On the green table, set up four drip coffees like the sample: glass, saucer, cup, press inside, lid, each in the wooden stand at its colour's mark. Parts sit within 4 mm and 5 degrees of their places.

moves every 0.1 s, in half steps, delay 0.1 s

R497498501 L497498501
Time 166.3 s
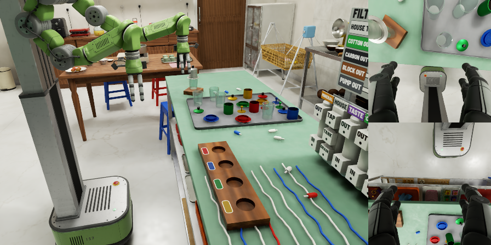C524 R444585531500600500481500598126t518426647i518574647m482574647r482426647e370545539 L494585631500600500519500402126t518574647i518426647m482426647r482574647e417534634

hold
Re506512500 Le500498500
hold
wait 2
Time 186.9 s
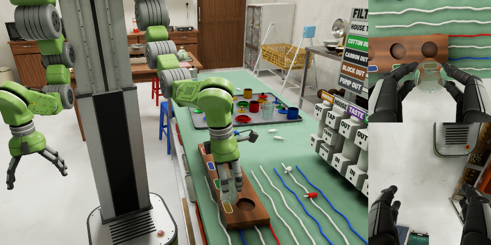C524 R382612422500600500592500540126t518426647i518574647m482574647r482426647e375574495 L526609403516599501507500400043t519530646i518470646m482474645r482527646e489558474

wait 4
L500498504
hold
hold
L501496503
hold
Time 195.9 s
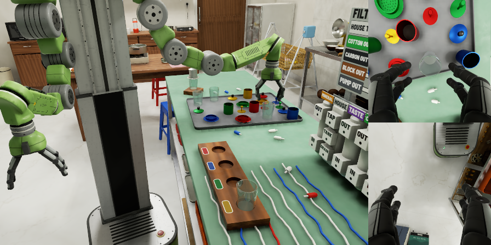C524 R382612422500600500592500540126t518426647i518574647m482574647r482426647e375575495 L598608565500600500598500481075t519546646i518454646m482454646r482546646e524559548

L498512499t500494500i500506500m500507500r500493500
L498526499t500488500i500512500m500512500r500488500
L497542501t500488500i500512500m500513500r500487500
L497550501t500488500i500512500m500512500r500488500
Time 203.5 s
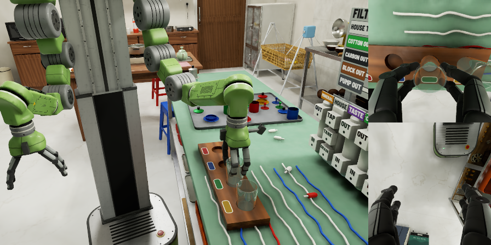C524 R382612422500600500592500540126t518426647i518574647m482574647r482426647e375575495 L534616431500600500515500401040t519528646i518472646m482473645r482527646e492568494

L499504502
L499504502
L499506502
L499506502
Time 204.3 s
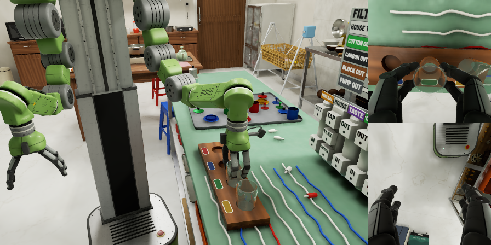C524 R382612422500600500592500540126t518426647i518574647m482574647r482426647e375575495 L534619431500600500515500401040t519528646i518472646m482473645r482526645e492569494

L499506502
L498504504
L499502502t499488497i501518495m501516495r501484496
hold
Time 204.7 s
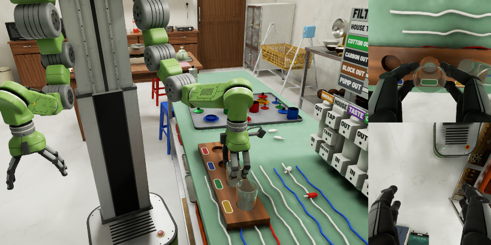C524 R382612422500600500592500540126t518426647i518574647m482574647r482426647e375575495 L534619431500600500515500401040t519528646i518472646m482473645r482526645e492569494

L497500503
hold
L497500503
L497496503
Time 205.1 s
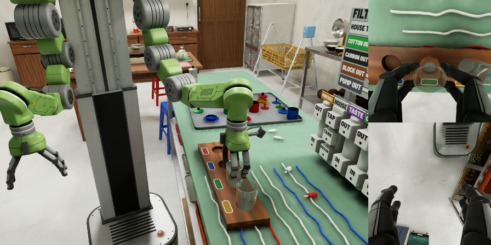C524 R382612422500600500592500540126t518426647i518574647m482574647r482426647e375575495 L534619431500600500515500401040t519528646i518472646m482473645r482526645e492569494

L498498506
L498502504i501517495m501516495r501484495
L498504504
L498506504
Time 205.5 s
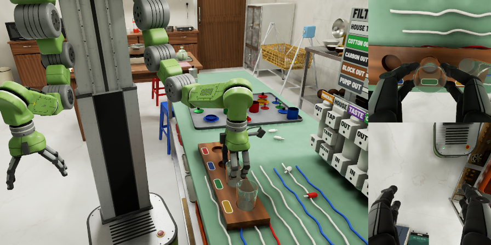C524 R382612422500600500592500540126t518426647i518574647m482574647r482426647e375575495 L534619431500600500515500401040t519528646i518472646m482473645r482527645e492569495

L500506504
L500504504
L502502505
L505502504
hold
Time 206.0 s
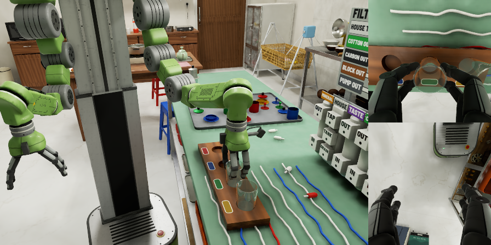C524 R382613422500600500592500540126t518426647i518574647m482574647r482426647e375575495 L534619431500600499515499401040t519529646i518472646m482474645r482527645e492569495

L503500503
L503500503
L504498502
L503498499
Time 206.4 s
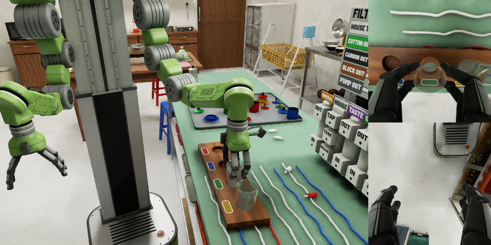C524 R382612422500600500592500540126t518426647i518574647m482574647r482426647e375575495 L535619431500600500515500401040t518529646i518472646m482474645r482527645e492569495

L501500498500500500500
L503502499
L502502501
L502504501
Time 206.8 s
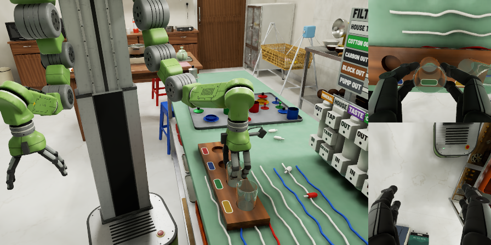C524 R382612422500600500592500540126t518426647i518574647m482574647r482426647e375575495 L535619431500600500515500401040t518528646i518472646m482473645r482526645e493569494

L501502498
L501500498
L500500500
L501502503
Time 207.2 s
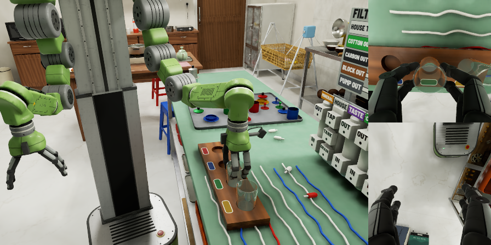C524 R382612422500600500592500540126t518426647i518574647m482574647r482426647e375575495 L535619430500600500515500401040t518528646i518472646m482473645r482526645e493569494

hold
L499504502
hold
hold
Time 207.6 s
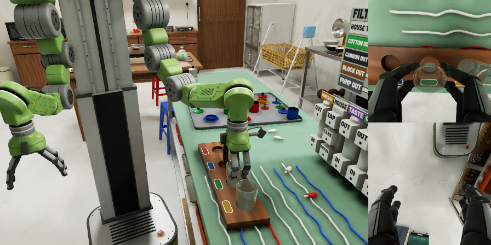C524 R382612422500600500592500540126t518426647i518574647m482574647r482426647e375575495 L534619431500600500515500401040t518528646i518472646m482473645r482526645e493569494

L497500501
L496502500
L496500500
L494498504
hold
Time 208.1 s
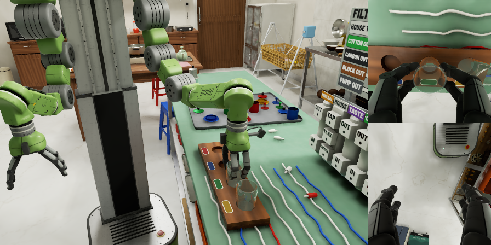C524 R382612422500600500592500540126t518426647i518574647m482574647r482426647e375575495 L534619430500600500515500401040t518528646i518472646m482473645r482526645e492569494

L496498505
L498496506
L500500506
L500502504
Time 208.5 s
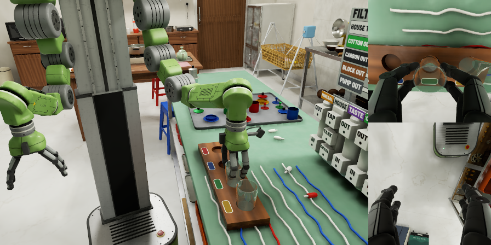C524 R382612422500600500592500540126t518426647i518574647m482574647r482426647e375575495 L534619431500600500515500401040t518528646i518472646m482473645r482526645e492569495

L498506504
hold
L500506506
L501504507
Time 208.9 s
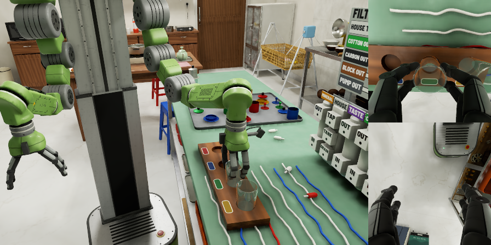C524 R382612422500600500592500540126t518426647i518574647m482574647r482426647e375575495 L534619431500600499515499401040t518528646i518472646m482473645r482527645e492570495

L501502507
L500502504
L498504504
L498506504
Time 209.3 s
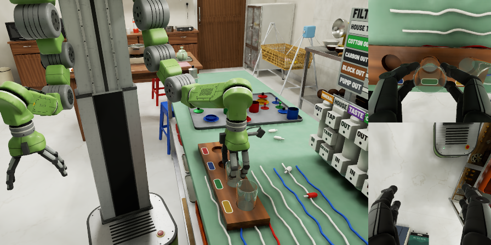C524 R382613422500600500592500540126t518426647i518574647m482574647r482426647e375575495 L534619431500600499515499401040t518529646i518472646m482474645r482527645e492570495

hold
L500508504
L502506505
L503504508
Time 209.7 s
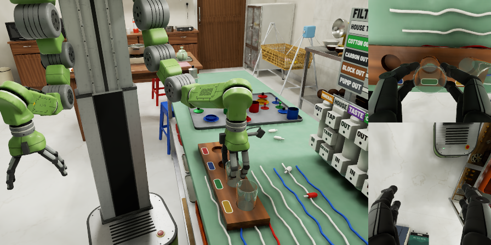C524 R382612422500600500592500540126t518426647i518574647m482574647r482426647e375575495 L534619431500600499515499401040t518528646i518472646m482473645r482527645e492570495

L502504505
L500506504
L498506504
hold
